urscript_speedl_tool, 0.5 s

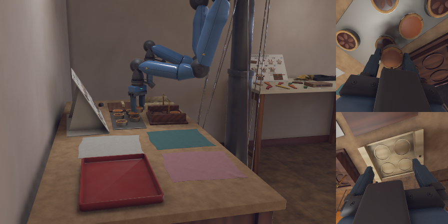R -113 305 2008, 0 100 0, -14 0 99, 94. L -155 389 1644, 0 100 0, 60 0 80, 52. Base. Camera 460, 0 24 97, 100 -1 0

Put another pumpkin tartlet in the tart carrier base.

speedl(in_tool([0.000, 0.000, 0.000, 0.00, 0.00, 0.00]), a=5) # right
rq_move(0) # right
speedl(in_tool([-0.071, 0.082, -0.002, 0.00, 0.00, 0.00]), a=5) # left
rq_move(117) # left
set_base([0.000, 0.000, 0.000])
